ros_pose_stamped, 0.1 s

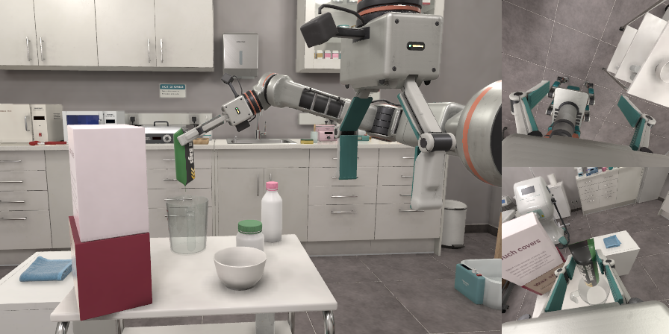R 672 -686 306, 87 -14 -47, -15 -99 1, 46. L 491 -61 286, 0 0 -100, 0 -100 0, 144. Camera 718 307 376, -21 -97 -15, -98 21 0
right_pose: {position: {x: 0.6720, y: -0.6862, z: 0.3057}, orientation: {x: 0.855, y: -0.063, z: 0.513, w: 0.042}}
right_gripper: {position: 0.0464}
left_pose: {position: {x: 0.4915, y: -0.0612, z: 0.2863}, orientation: {x: 1.000, y: 0.002, z: -0.001, w: 0.000}}
left_gripper: {position: 0.1440}

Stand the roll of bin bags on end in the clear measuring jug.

right_pose: {position: {x: 0.6724, y: -0.6853, z: 0.2767}, orientation: {x: 0.855, y: -0.062, z: 0.514, w: 0.042}}
right_gripper: {position: 0.0397}
left_pose: {position: {x: 0.4913, y: -0.0610, z: 0.2863}, orientation: {x: 1.000, y: 0.002, z: -0.001, w: 0.000}}
